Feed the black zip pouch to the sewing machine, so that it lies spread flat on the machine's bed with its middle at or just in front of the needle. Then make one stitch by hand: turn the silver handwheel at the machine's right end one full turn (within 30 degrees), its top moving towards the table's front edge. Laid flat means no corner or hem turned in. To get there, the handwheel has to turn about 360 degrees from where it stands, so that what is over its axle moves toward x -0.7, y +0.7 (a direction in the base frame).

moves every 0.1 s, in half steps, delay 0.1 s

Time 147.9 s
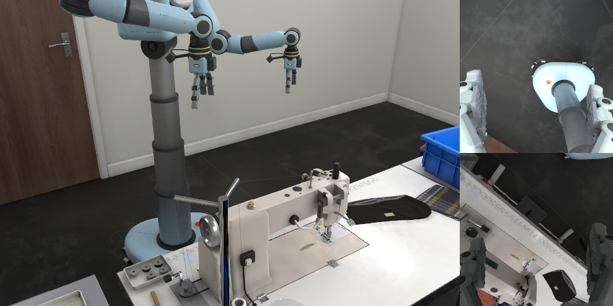C528 R476623559500600500523500597104e405541532 L564662705501600500476500403104e487614725

hold
R504500499499498498500
R514500491498488494500e492520503
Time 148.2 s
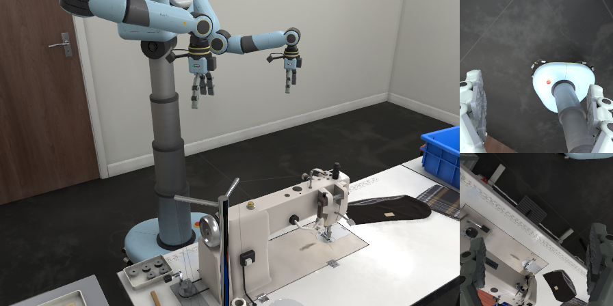C528 R476623559501600500522500597104e405541532 L564662705501600500476500403104e487614725

R533502479495474487500e483548506
R550502469492462479500e481572511
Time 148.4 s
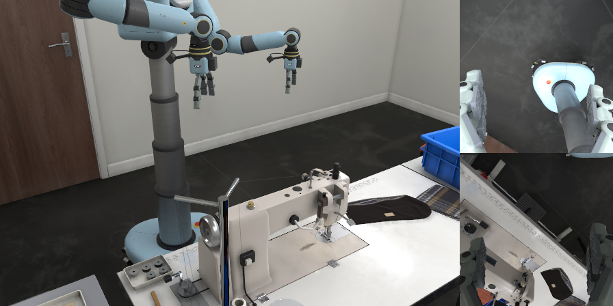C528 R479623557504600499515500599104e404545533 L564662705501600500476500403104e487614725

R561504463488456474500e483584513
R558504466485458478500
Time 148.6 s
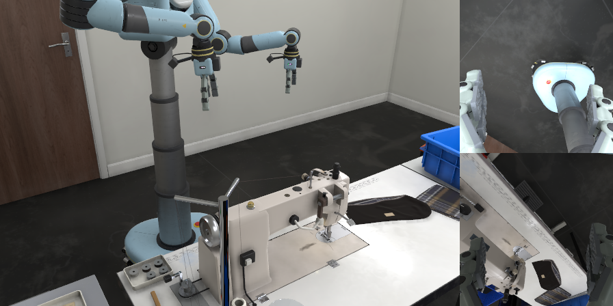C528 R485624554512599497500503600104e402553534 L564662705501600500476500403104e487614725

R547504476487468483500
R527500488490482489500
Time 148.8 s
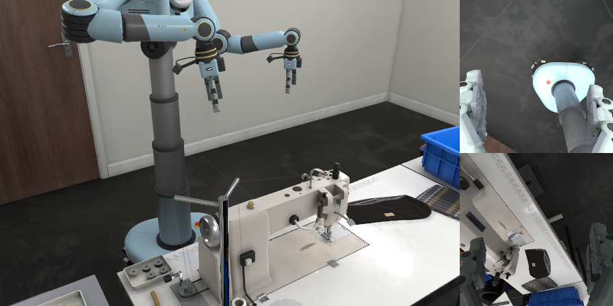C528 R490624551519598495488507599104e402562536 L564662705501600500476500403104e487614725

R511500496
R502500499497498499500
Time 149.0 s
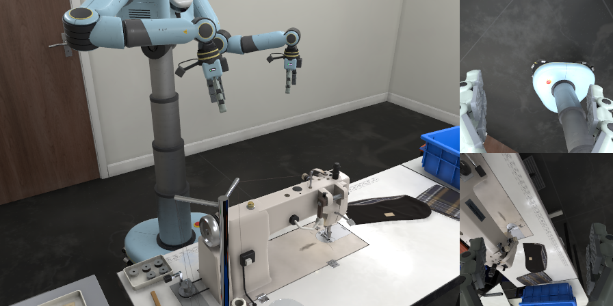C528 R491624550521598493485510598104e401563536 L564662705501600500476500403104e487614725

hold
hold
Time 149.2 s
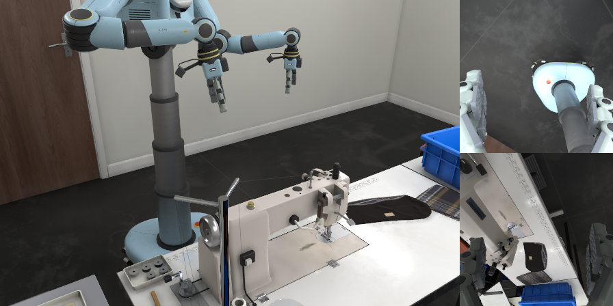C528 R491624550521598494485510598104e402564537 L564662705501600500476500403104e487614725

R517498494495490493484
R536498487489476487500
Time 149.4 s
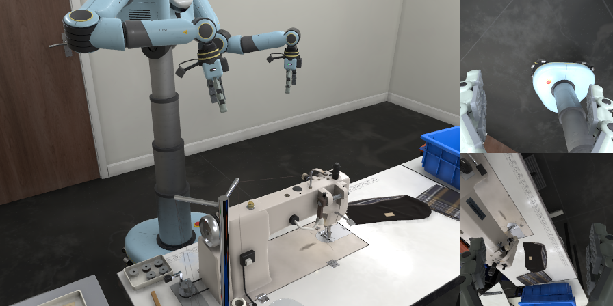C528 R493624549524597493481512597100e402565537 L564662705501600500476500403104e487614725

R558498479479464482500
R575498477472458481500
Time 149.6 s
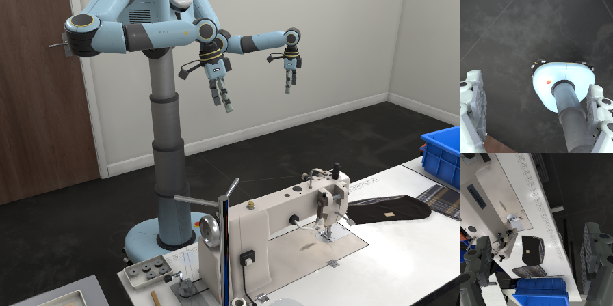C528 R499624547531594489469521593088e403572540 L564662705501600500476500403104e487614725

R587496476467454480500
R592492477461456482500
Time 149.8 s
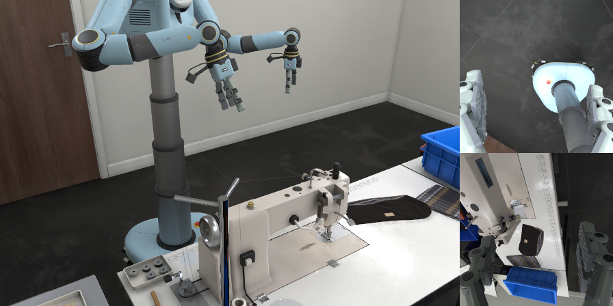C528 R506624545537592486459530586088e407584545 L564662705501600500476500403104e487614725

R594490478458458484500
R596486482457462486500
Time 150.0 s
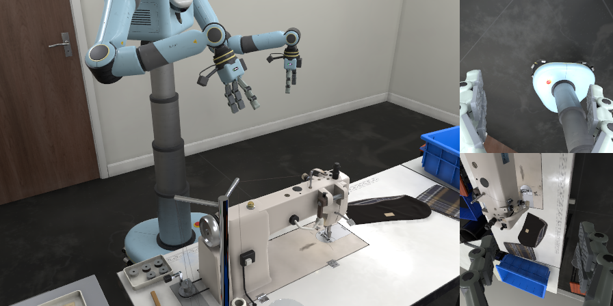C528 R515623543545587480449543575088e413594552 L564662705501600500476500403104e487614725

R597482481453464489500
R597478481451466495500
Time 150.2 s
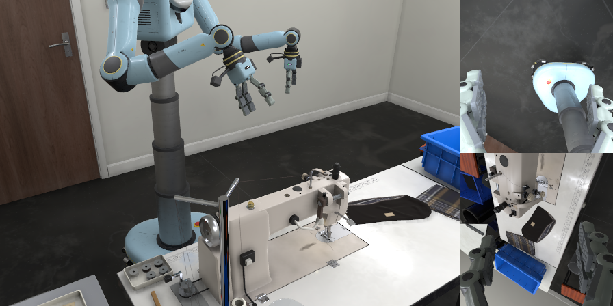C528 R525622541551582473442555560088e422602559 L564662705501600500476500403104e487614725

R600474482447468500500
R601470486446470505500
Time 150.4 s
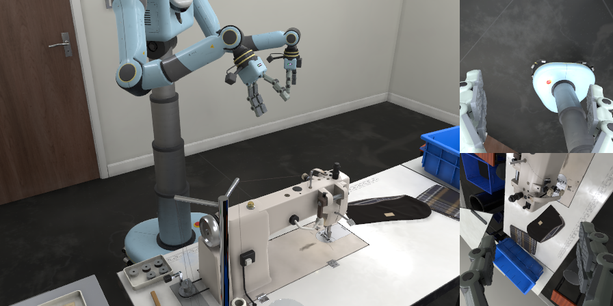C528 R537619539555575464435566538088e432607567 L564662705501600500476500403104e487614725

R605468491446470509500
R604468493446472516500
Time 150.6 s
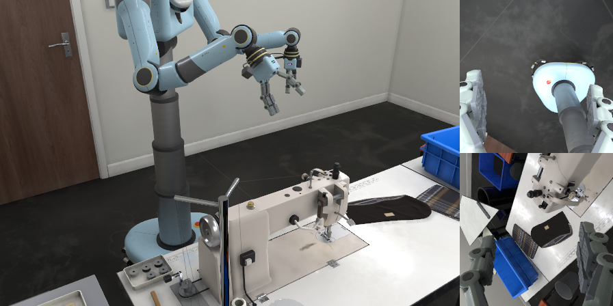C528 R545616538556572458430568524088e443609575 L564662705501600500476500403104e487614725

R604464500446472520500
R604462504447472524500
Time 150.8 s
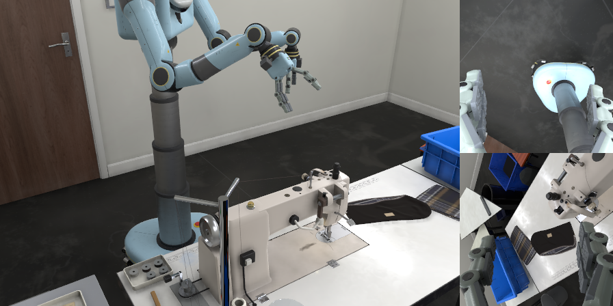C528 R558612538555566450423564499088e454608582 L564662705501600500476500403104e487614725

R604460511450472525500
R604458515452470526500
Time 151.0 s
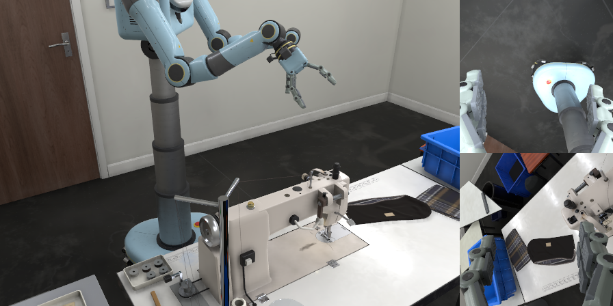C528 R569609539555563444418555481088e465605589 L564662705501600500476500403104e487614725

R604456521454470530500
R601454525454470530500
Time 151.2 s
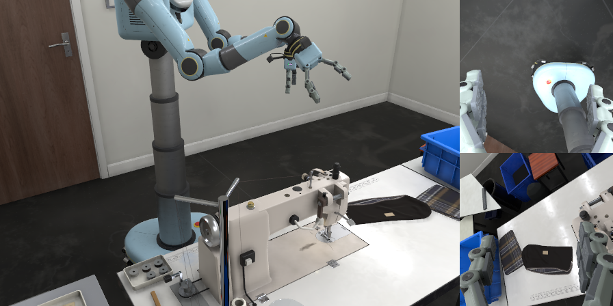C528 R579605541554559440416541465088e474600593 L564662705501600500476500403104e487614725

R601454531454468532500
R598454534456466531500
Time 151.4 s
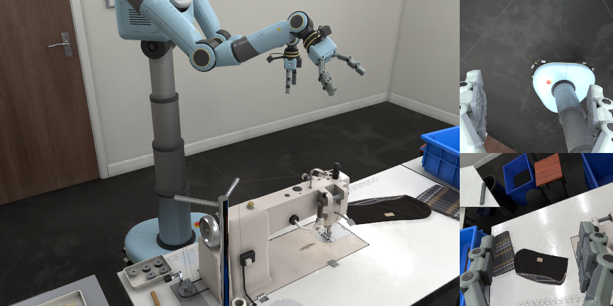C528 R589600544554556437417525450088e482593597 L564662705501600500476500403104e487614725

R594452536458466530500 L498498501
R586454536460466530500
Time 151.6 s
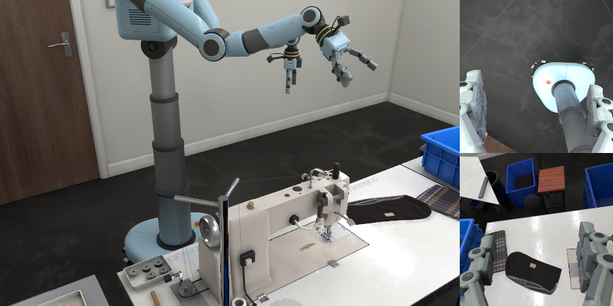C528 R599596547556553436422508438088e489584600 L564662705501600500476500403104e487614725

R570462534465470528500
R551472528473476520500
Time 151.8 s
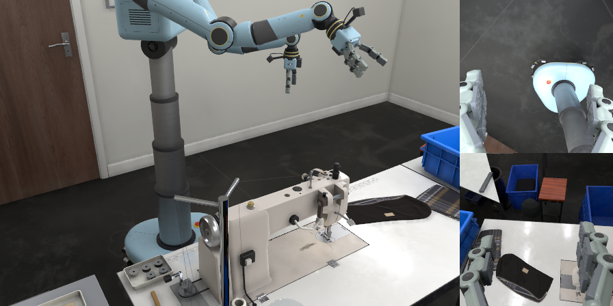C528 R604593550557551435426496432088e495576602 L564662705501600500476500403104e487614725

R527484516487486511500
hold
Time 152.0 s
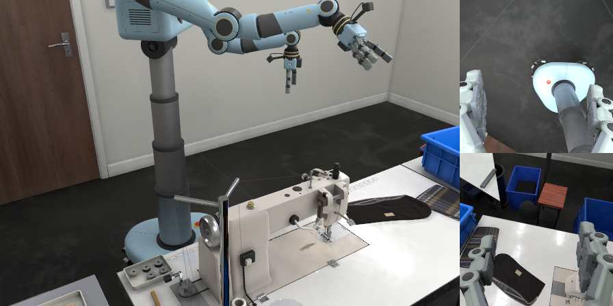C528 R608591552558550436431489429088e497571603 L564662705501600500476500403104e487614725

hold
hold
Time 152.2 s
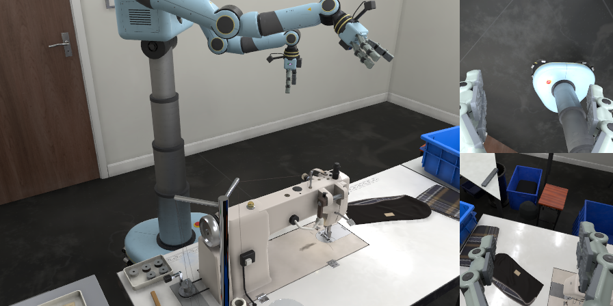C528 R608591552558550436431489428088e497571603 L564662705501600500476500403104e487614725

hold
R500500500 L500502500
R500508500e500508500 L500508500e500510500
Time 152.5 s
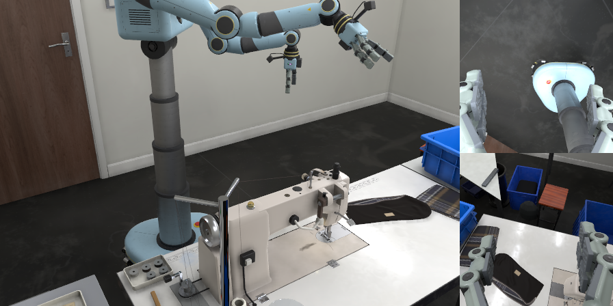C528 R608591552558550436431489428088e497571603 L564662705501600500476500403104e487614725

R500518500e500520500 L498518501e500522500
R498532501e500534500 L498530501e500534500
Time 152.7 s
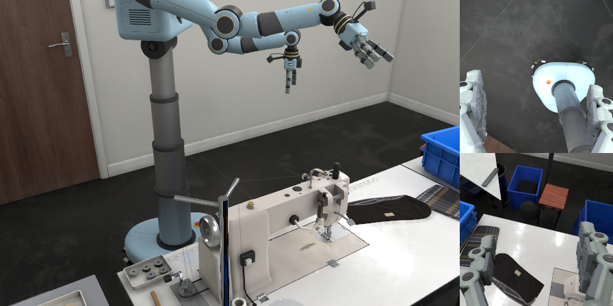C528 R608592551558550436431489428088e497573603 L564664705501600500476500403104e487616725

R500540500e500542500 L500540500e500540500
R498550501e500548500 L500550500e500546500
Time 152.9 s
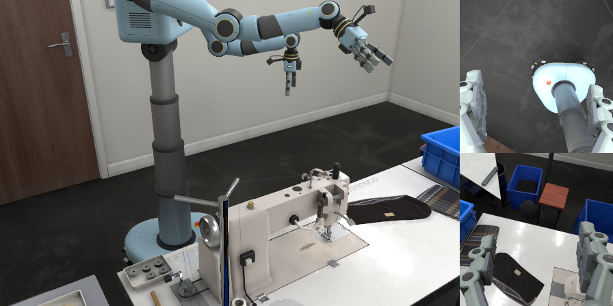C528 R608596551558550436431489428088e497577603 L564667705501600500476500403104e487620725

R500558500e500550500 L498558501e498548501
R500552500e500548500 L498552501e498546501
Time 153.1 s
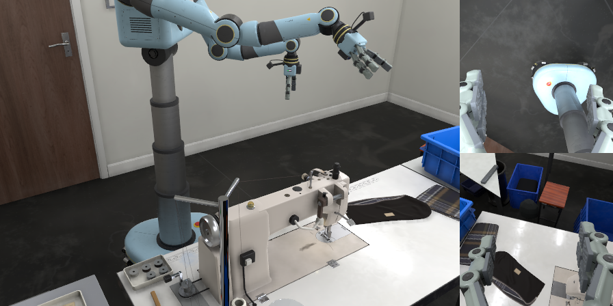C528 R608601552558550436431489428088e497582603 L564672705501600500476500403104e487625725

R500544500e500546500 L500546500e500546500
R498544501e500548500 L500544500e500546500
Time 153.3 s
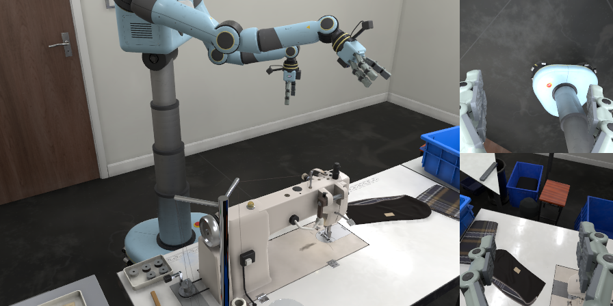C528 R608607551558550436431489428088e497587603 L564678705500600500476500403104e487629725

R498544501e500548500 L500544500e500546500
R498544501e500548500 L497544499e500546500
